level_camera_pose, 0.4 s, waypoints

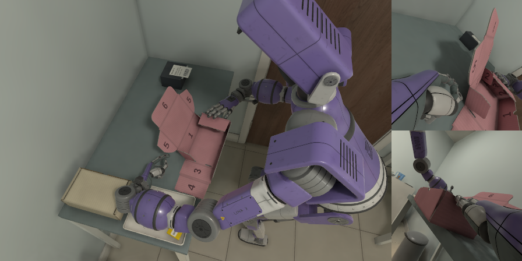R 111 948 693, -45 71 -55, -55 -70 -45, 30, tips 55 104 74, 27 144 96, 4 154 101, -17 145 97. L -99 887 418, 90 35 27, 38 -29 -88, 0, tips 33 -78 94, 29 -110 121, 5 -40 64, -10 -38 59. Base. Camera 1670, 0 83 56, 100 1 0
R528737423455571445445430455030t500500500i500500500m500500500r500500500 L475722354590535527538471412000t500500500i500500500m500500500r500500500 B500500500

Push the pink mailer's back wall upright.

R528739423459574447441434453015i499492508m499498503r499483516 L482723361587540527537482409000
